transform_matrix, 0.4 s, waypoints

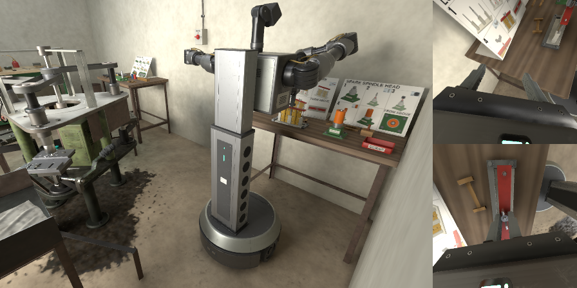R 399 -71 935, 0 0 -100, -97 -23 0, 15. L 474 309 1004, 47 -61 -63, -88 -31 -36, 79. Base. Camera -941 -677 1330, 65 62 -44, 69 -72 0
right matrix: 0.227 -0.974 0.000 0.399 -0.974 -0.227 0.005 -0.071 -0.004 -0.001 -1.000 0.935; gripper: 0.015
left matrix: -0.025 -0.881 0.473 0.474 -0.728 -0.308 -0.612 0.309 0.685 -0.360 -0.634 1.004; gripper: 0.079
base: 0.000 0.000 0.000

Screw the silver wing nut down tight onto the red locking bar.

right matrix: 0.230 -0.973 0.001 0.398 -0.973 -0.230 0.005 -0.070 -0.005 -0.002 -1.000 0.935; gripper: 0.000
left matrix: -0.025 -0.881 0.473 0.474 -0.728 -0.308 -0.612 0.309 0.685 -0.360 -0.633 1.004
